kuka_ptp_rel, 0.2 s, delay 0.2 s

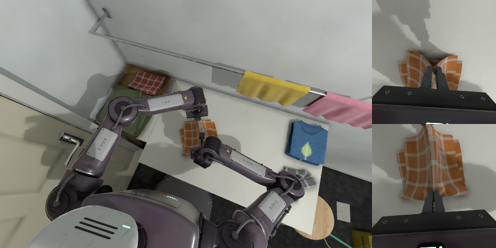R joints 49 42 -74 125 -83 -50 143, 372 -96 96, 34 10 -93, 31 -95 1, 2. L joints 90 -5 -117 57 -66 14 -6, 540 -39 93, 0 -1 -100, 31 -95 1, 9. Torso joints 787. Base. Camera 215 -129 988, 29 16 -94, 23 -97 -9

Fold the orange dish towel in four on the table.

R: PTP_REL {A1 0.62, A2 0.35, A3 -0.03, A4 0.25, A5 0.02, A6 0.83, A7 -0.26}
R: GRIP(0.0)
L: PTP_REL {A1 0.19, A2 0.13, A3 0.19, A4 0.15, A5 -0.26, A6 -0.01, A7 0.37}
L: GRIP(1.3)
